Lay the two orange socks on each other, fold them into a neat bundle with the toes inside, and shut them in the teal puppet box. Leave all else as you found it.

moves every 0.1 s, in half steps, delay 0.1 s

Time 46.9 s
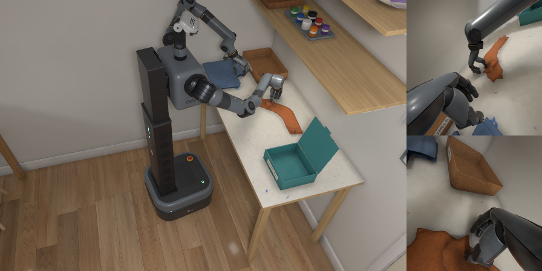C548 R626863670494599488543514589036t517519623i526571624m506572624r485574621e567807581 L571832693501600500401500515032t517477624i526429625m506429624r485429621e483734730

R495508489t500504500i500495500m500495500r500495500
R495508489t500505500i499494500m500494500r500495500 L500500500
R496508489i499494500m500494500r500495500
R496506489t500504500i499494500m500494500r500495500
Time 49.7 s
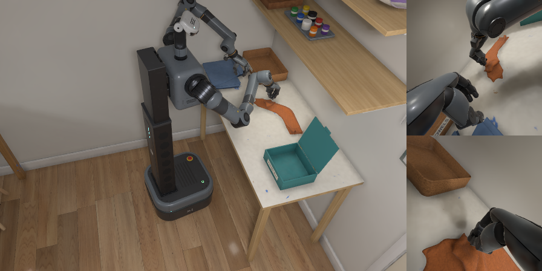C548 R617851664498600498588503547000t515546622i524548624m506548625r487548621e559818571 L571832694500600500401500515032t517477624i526429625m506429624r485429621e483734730

R486496496501520498500t502496502i500503501m500503500r500503500
hold
Rr500503500
Rt502502499i500497498m500500499
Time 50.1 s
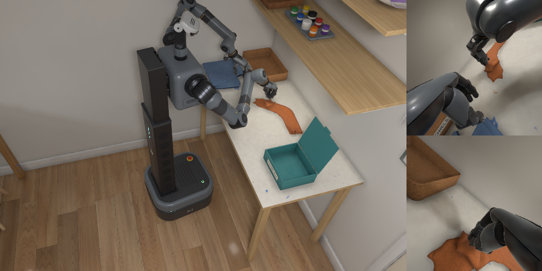C548 R614849664500600500595500532000t516544623i524552625m506550625r487550621e557820572 L571832693500600500401500515032t517477624i526429625m506429624r485429621e483734730

Rt501502499
Rt501504498i500496498m500499499
Rt501507497i500494498m500498499
Rt501500499i500498499m500500501
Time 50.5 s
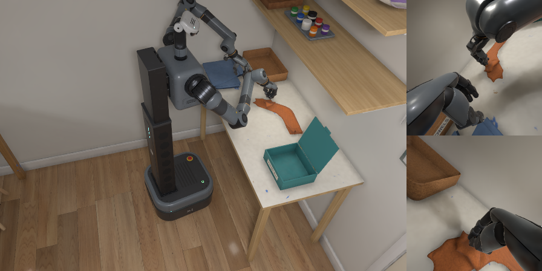C548 R614849664500600500595500532000t516544622i524552625m506551624r487551621e557820572 L571832693500600500401500515032t517477624i526429625m506429624r485429621e483734730

R502500501498498501500t501498500i500499500m500501501r500501500
R511498503495494504500t500489501i501509501m500511501r499510501
R520496502490490507500t500475502i502522502m500525503r498518501
R524494503488488510500t500470501i502524501m500524501r498528500
R526496504488486510500i502520499m500515499r498520499
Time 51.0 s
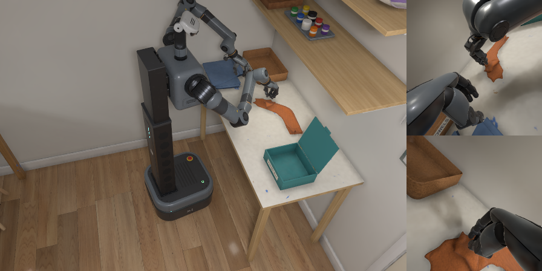C548 R617849664498600496593504536012t516533623i525561626m506562626r486560622e559818574 L571832693500600500401500515032t517477624i526429625m506429624r485429621e483734730

R526500504486486510500i501511498m500510498r499512499
R526504504485486511500
R525508505485486511500t501499500
R525514505486484510500
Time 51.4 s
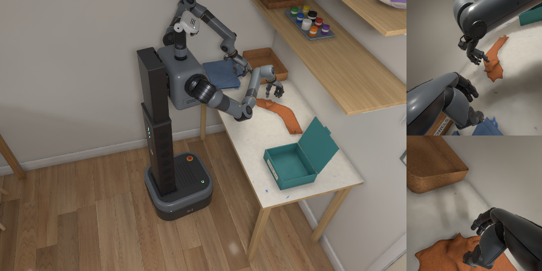C548 R622849664491598484588515545053t516512624i527581625m506580625r484581621e564811580 L571832693500600500401500515032t517477624i526429625m506429624r485429621e483734730

R520520504486484509500t501501500m500500499
R516524504486486509500i500499500
R511524503490490507500
R509526503493492504500
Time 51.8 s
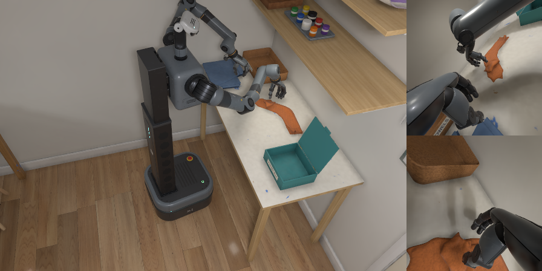C548 R626853665487595471581527552053t517512624i527581625m506581624r484581621e566805588 L571832693500600500401500515032t517477624i526429625m506429624r485429621e483734730

R504526501
R502522499500500500500
R501520498
R502516499
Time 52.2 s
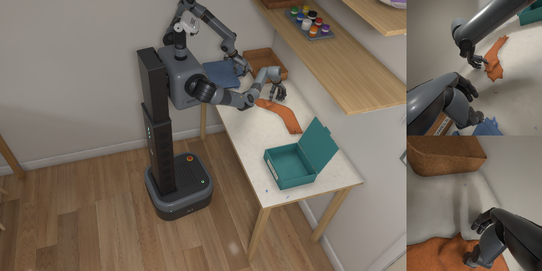C548 R628859665486593467579531553053t517512624i527581625m506581624r484581621e566803592 L571832694500600500401500515032t517477624i526429625m506429624r485429621e483734730

R500512500
R498510499
R498510499i500502500
Ri500503500
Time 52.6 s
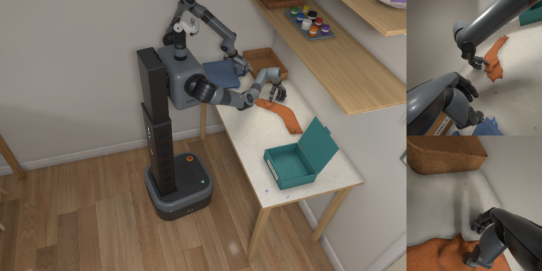C548 R628860665486594468579530553052t517512624i526579624m506581624r484581621e566804592 L571832693500600500401500515032t517477624i526429625m506429624r485429621e483734730

hold
Ri500504501
R497506497
R492498494i500505501
R487490491
R481490485i500503500
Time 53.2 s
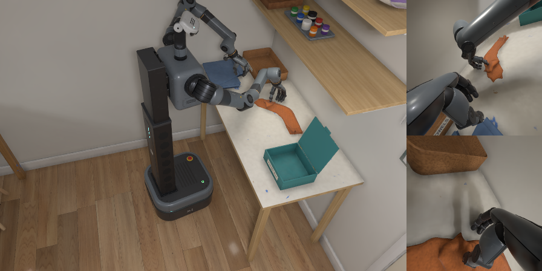C548 R628860665486594468579530553053t517512624i527581625m506581624r484581621e566804591 L571832693500600500401500515032t517477624i526429625m506429624r485429621e483734730

R476492482i500499499
R471496480498504501500
R465498481498510501500i500498500
R462500486498514501500
